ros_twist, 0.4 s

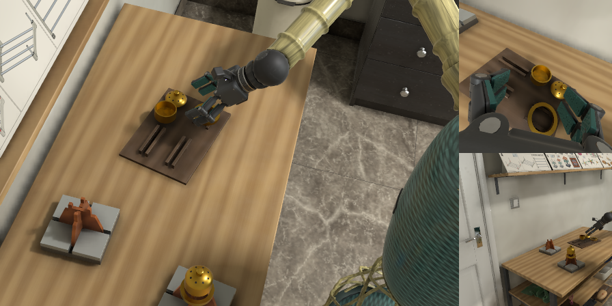R 747 -110 101, 69 22 -69, 30 -95 -1, 97. Base. Camera 299 1097 1473, 17 -62 -77, -91 -40 11

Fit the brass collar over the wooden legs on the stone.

twist: {linear: {x: -0.022, y: -0.100, z: -0.032}, angular: {x: 0.00, y: 0.01, z: -0.34}}
gripper: {position: 0.100}
cmd_vel: {linear: {x: 0.000, y: 0.000}, angular: {z: 0.000}}
